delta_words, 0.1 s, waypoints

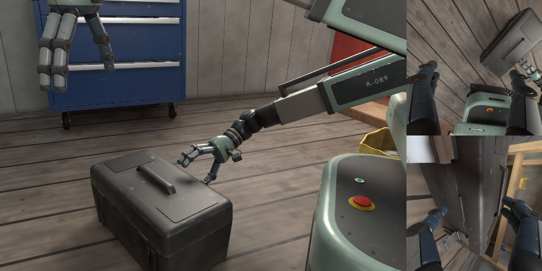R -18 446 795, -71 50 -49, -38 -87 -33, 100, tips 0 -59 146, 12 58 146, -12 58 147. L -185 101 502, 0 100 0, 25 0 97, 126, tips 0 75 145, 12 -74 147, -12 -74 147. Camera 613, 1 38 93, 100 -3 0

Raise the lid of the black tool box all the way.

R left 11 down 2 near 10 tipaway 0 close 1i500499500m500500500 L down 1
